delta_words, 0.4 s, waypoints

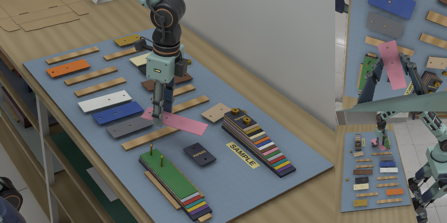R 31 787 1050, 1 100 0, 40 0 92, 49. Base. Camera 894, 3 60 80, 100 -5 0

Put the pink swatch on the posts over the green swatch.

R left 3 near 90 cw 25 close 4 B500500500
